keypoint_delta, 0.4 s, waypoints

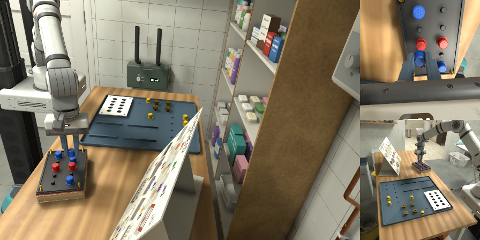R -278 511 641, 0 100 1, -97 0 -24, 19. Base. Camera 614, 5 50 86, 99 -10 0

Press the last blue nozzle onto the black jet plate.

R461510453493500496511500500 B500500500
